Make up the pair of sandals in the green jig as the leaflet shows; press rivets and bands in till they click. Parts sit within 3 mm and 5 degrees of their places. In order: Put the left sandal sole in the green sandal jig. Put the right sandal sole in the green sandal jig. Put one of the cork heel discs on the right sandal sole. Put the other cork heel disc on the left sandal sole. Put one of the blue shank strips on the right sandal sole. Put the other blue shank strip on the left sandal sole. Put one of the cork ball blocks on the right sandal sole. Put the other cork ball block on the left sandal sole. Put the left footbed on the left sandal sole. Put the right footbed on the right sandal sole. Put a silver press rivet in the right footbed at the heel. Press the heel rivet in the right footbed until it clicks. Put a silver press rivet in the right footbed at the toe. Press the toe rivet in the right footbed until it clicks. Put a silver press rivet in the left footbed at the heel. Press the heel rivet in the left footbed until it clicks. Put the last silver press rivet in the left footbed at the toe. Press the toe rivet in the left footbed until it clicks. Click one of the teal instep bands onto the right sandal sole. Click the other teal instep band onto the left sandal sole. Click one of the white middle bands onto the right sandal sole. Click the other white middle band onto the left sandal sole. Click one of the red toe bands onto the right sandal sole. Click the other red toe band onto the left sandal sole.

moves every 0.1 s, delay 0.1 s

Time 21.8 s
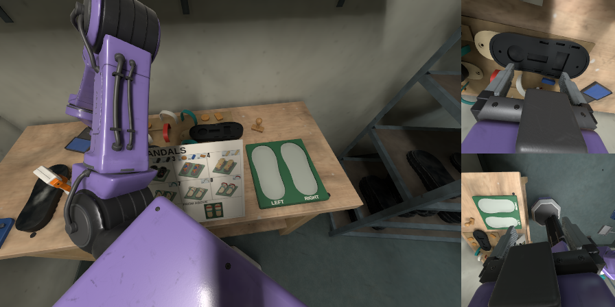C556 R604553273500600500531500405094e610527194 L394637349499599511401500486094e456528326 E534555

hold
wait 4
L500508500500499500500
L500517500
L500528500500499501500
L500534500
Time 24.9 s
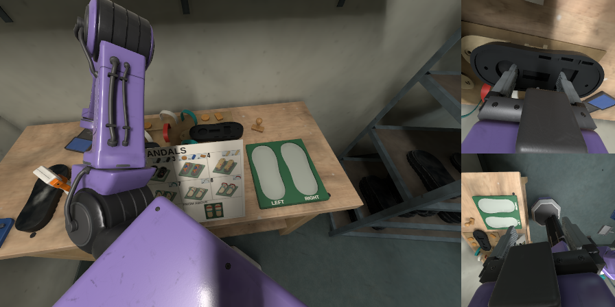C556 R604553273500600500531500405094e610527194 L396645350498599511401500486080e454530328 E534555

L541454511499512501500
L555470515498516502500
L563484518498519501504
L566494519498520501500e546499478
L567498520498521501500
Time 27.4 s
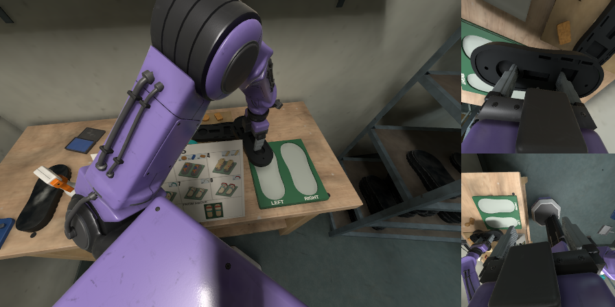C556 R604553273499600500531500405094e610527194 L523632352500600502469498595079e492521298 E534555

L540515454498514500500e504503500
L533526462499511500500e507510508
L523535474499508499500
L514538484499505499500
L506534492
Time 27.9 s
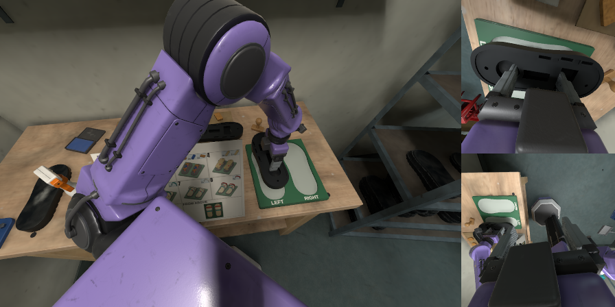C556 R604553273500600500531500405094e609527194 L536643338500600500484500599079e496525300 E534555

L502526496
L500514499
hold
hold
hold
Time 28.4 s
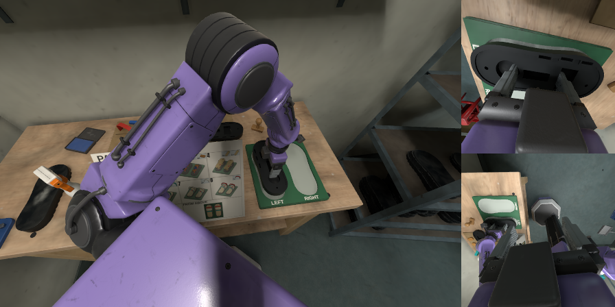C556 R604553273500600500531500405094e610527194 L537650337500600500485500599079e499529302 E534555

hold
hold
L500499500
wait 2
L500504500501500500500
L501509500
L501513500
L502513500
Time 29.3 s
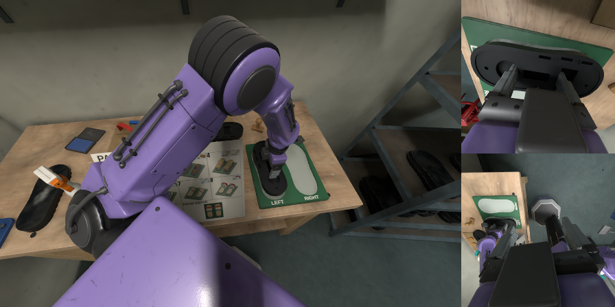C556 R604553273500600500531500405094e610527194 L537652337500600500485500599079e500531302 E534555

L501511500
L500509500
L500507500
L500506499
L500505499
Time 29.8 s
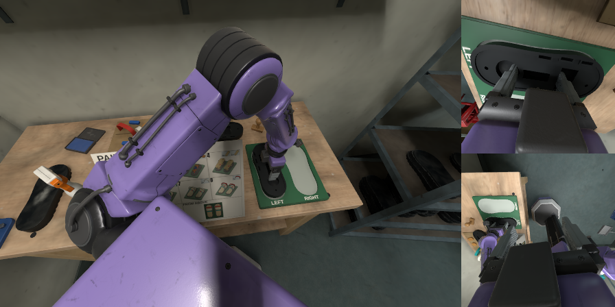C556 R604553273500600500531500405094e610527194 L538656337501600500485500599079e501533304 E534555

hold
hold
hold
hold
L499503499501499502500
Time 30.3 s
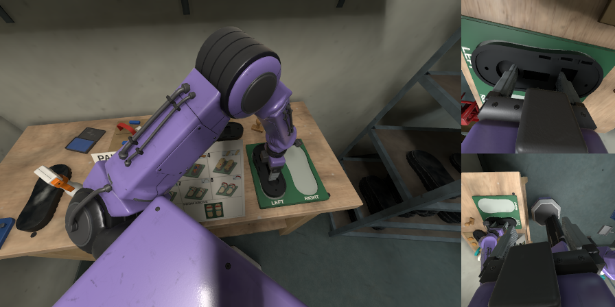C556 R604553273500600500531500405094e610527194 L538656337501600500485500599079e501533304 E534555

hold
L499503500501499502504
L500503500500500502500
L500503500500501502500
L501503500500502501500
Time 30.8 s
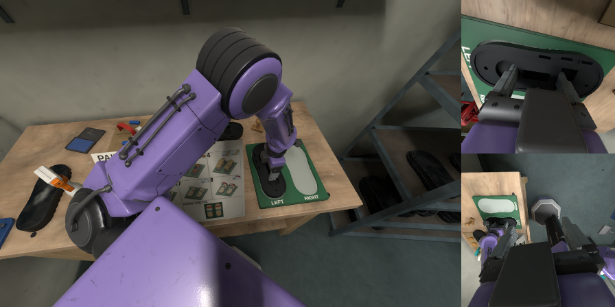C556 R604553273500600500531500405094e610527194 L538656337501600500484500599079e501533304 E534555

L501503500501503501500
hold
hold
L501500500500500500500
L500500500500499500500
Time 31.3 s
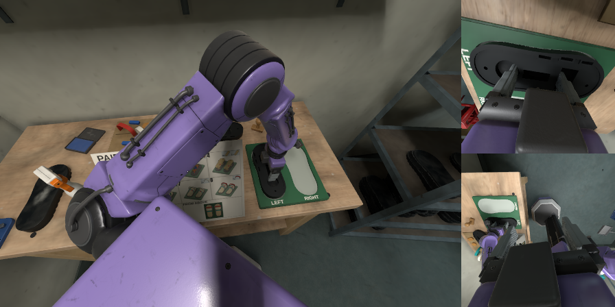C556 R604553273500600500531500405094e610527194 L537657337500600501486499599079e502534303 E534555

hold
hold
L500500500
hold
hold
L500500500500500499512
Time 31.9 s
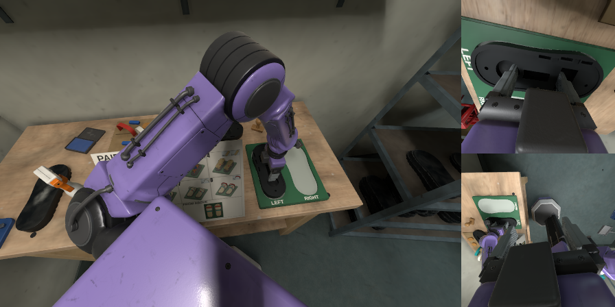C556 R604553273500600500531500405094e610527194 L537657337499600501485499599079e502534303 E534555

hold
hold
hold
L499495500
L499485500
L494476505500504500500
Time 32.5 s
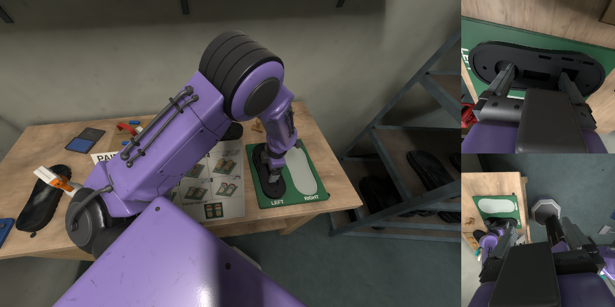C556 R604553273500600500531500405094e610527194 L537656337500600501485499599091e501533303 E534555

L487472512500511500500
L478475519500518500503
L472482524500522500500
L470488527500523500500e470491523
L470491528500524501500
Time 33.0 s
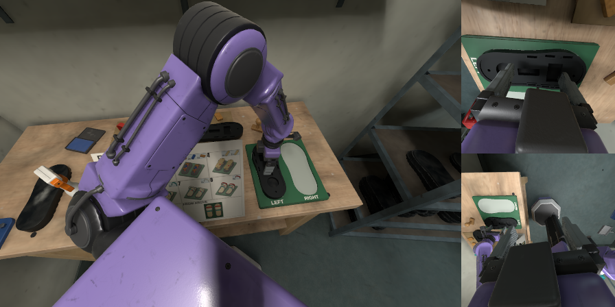C556 R604553273499600500531500405094e610527194 L532647342500600501501499600094e494527305 E534555

L470492527500524501500
L470492526500524501500
L469493526500524500500
L469493527500524500500
L469493527500524500500
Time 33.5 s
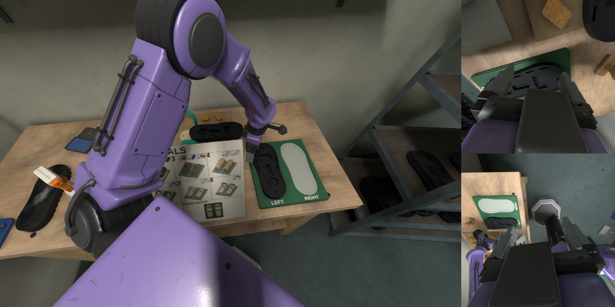C556 R604553273499600500531500405094e609527194 L518643354500600501539499592094e479524315 E534555

L470492527500524500500
L470492527500524501500e466502517
L470492527500524501500
L470492527500524500500
L470492527500524500500
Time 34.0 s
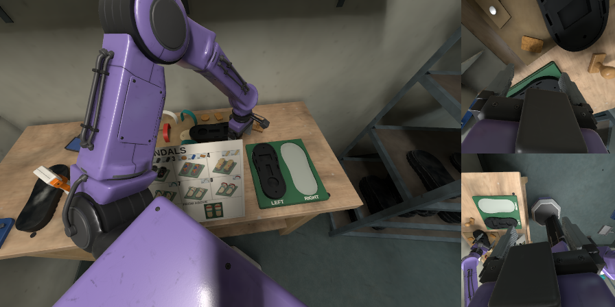C556 R604553273499600500531500405094e610527194 L505640365500600500568500573094e464525322 E534555

L469493527500524500500
L470493527500524500500
L470493526500524500500
L470492527500524500500
L470492527500524501500
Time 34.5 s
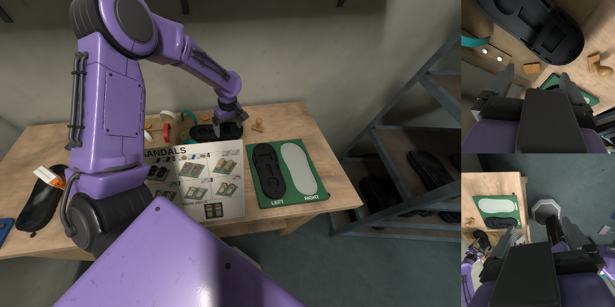C556 R604553273499600500531500405094e610527194 L492637376501600500589499545094e451528326 E534555

L470492527500523501500e470512508
L472495524500522501500
L475500521500519500500
L481506516500515500500
L489512510
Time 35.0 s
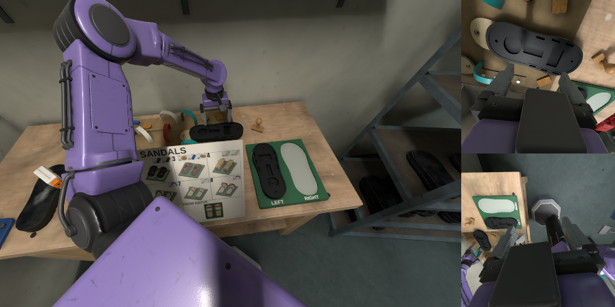C556 R604553273500600500531500405094e610527194 L481635386500600500599500515094e441534330 E534555

L496512505
L499509501
hold
hold
hold
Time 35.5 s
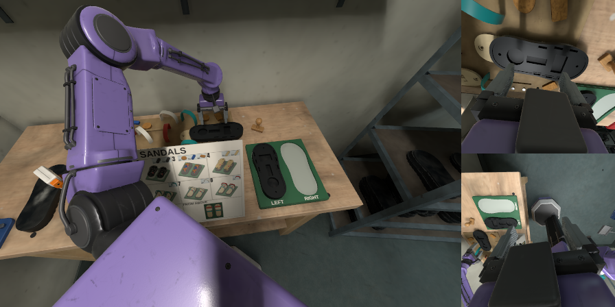C556 R604553273499600500531500405094e610527194 L479639388500600500600500510094e440536331 E534555

hold
hold
hold
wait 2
L500499500500511500500
L500500500500524500500
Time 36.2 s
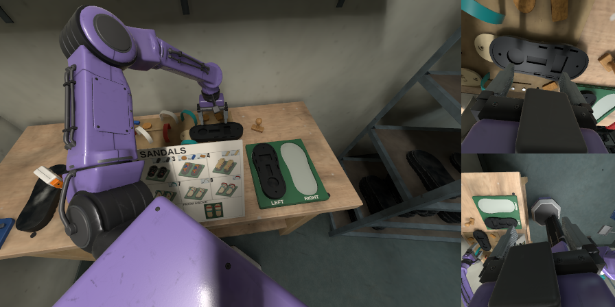C556 R604553273500600500531500405094e610527194 L479639388500600500600500510094e440536331 E534555

L500500500500542500500e483511503
L500500500500555500500
L500500500500564499500
L500500500500567499500
L500500500500568499500e479519503
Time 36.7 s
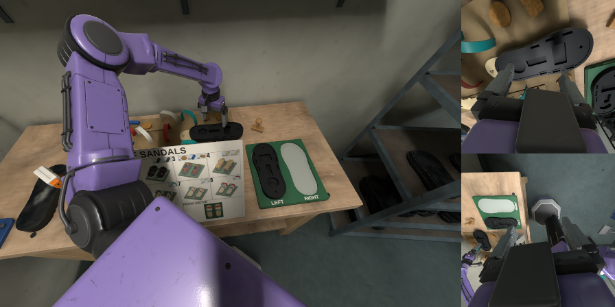C556 R604553273500600500531500405094e610527194 L479639388500600499584499446094e433541332 E534555

L500500500501568500500
L500500500501568500500
L500500500500568500500e485518502
L500500500500568500500
L500500500500568500500
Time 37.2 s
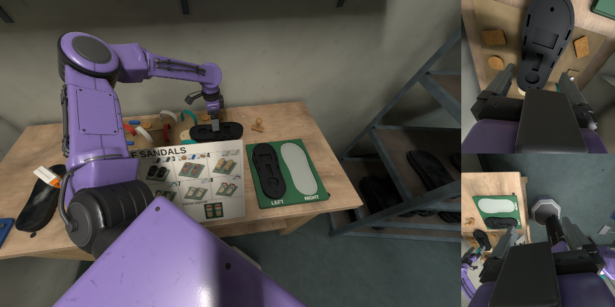C556 R604553273500600500531500405094e610527194 L479639388500600499501499400094e426548333 E534555

L500500500500568499500
L500500499500568499500
L500500500500568500500e491515501
L500500500500566500500
L500500500500557500500
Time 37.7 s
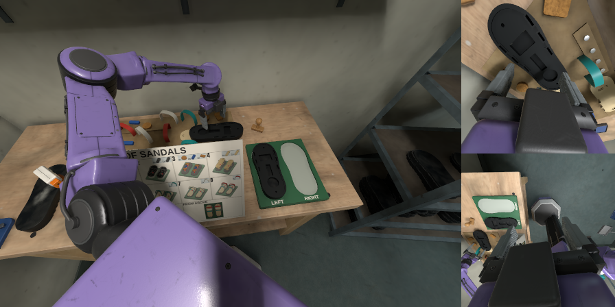C556 R604553273500600500531500405094e610527194 L479639388500600499423500436094e423553334 E534555

L500500500500545499500
L500500500500528499500
hold
hold
hold
